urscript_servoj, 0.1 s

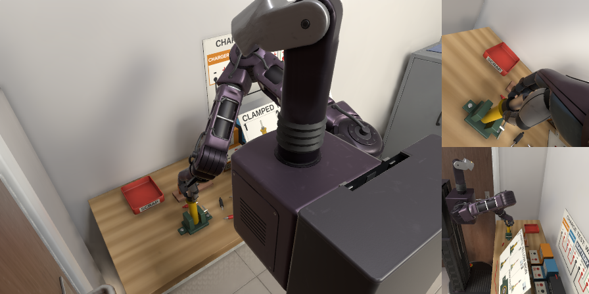R joints 112 1 -124 132 52 -73 134, 363 63 125, 0 0 -100, 99 14 0, 19, tips 13 24 104, 20 55 105, 5 55 105, -8 34 53, -17 33 48. Torso joints 656. Base. Camera -189 265 697, 71 -40 -58, -52 -85 -6
servoj([1.9608, 0.0170, -2.1570, 2.2995, 0.9106, -1.2748, 2.3370])
rq_move(195)
set_thumb([0.013, 0.024, 0.104])
set_index([0.020, 0.055, 0.105])
set_middle([0.005, 0.055, 0.105])
set_ring([-0.008, 0.034, 0.053])
set_little([-0.017, 0.033, 0.048])
set_torso([0.656])
set_base([0.000, 0.000, 0.0000])

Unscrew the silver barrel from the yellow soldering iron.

servoj([2.0068, 0.1490, -2.2552, 2.3321, 0.6621, -0.9366, 1.9828])
rq_move(244)
set_thumb([0.017, 0.055, 0.089])
set_index([0.018, 0.038, 0.098])
set_middle([0.004, 0.039, 0.097])
set_ring([-0.008, 0.034, 0.051])
set_little([-0.017, 0.033, 0.047])
set_base([0.000, 0.000, 0.0002])
